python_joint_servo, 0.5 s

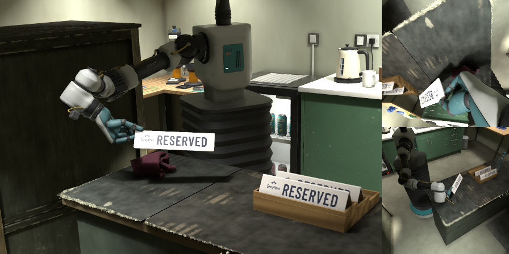R joints 26 70 68 113 -101 113, 435 -514 169, 45 89 -5, -15 2 -99, 0, tips 15 36 124, 17 51 125, 7 45 63, -10 43 56, -22 42 51. Torso joints 441. Base. Camera 1952 -929 600, -90 35 -26, 37 93 -5
arm.servo_j([0.451, 1.225, 1.187, 1.979, -1.764, 1.965])
arm.gripper.move(0.000)
arm.move_thumb(0.015, 0.036, 0.124)
arm.move_index(0.017, 0.051, 0.125)
arm.move_middle(0.007, 0.045, 0.063)
arm.move_ring(-0.010, 0.043, 0.056)
arm.move_little(-0.022, 0.042, 0.051)
torso.move(0.441)
base.move(0.000, 0.000, 0.000)

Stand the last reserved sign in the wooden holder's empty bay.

arm.servo_j([0.463, 1.216, 1.165, 1.972, -1.778, 1.956])
arm.move_thumb(0.023, 0.075, 0.102)
arm.move_index(0.025, 0.017, 0.101)
arm.move_middle(0.007, 0.044, 0.063)
arm.move_little(-0.021, 0.041, 0.051)
base.move(0.010, 0.125, -0.002)
